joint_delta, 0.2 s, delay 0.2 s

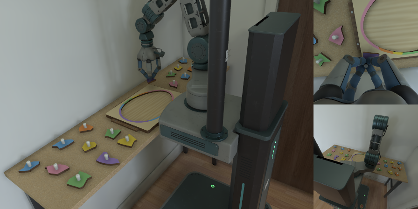R joints 63 -63 11 126 0 43 -37, 443 -148 883, 0 0 -100, 80 60 0, 7, tips 0 -12 157, 13 0 157, 0 14 157, -13 0 157. Torso joints 566. Base. Camera -339 800 1454, 53 -67 -52, -81 -58 -8

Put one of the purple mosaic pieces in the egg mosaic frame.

R405401446572501485573493t500508496i490500494m500488494r510500494 B500500500
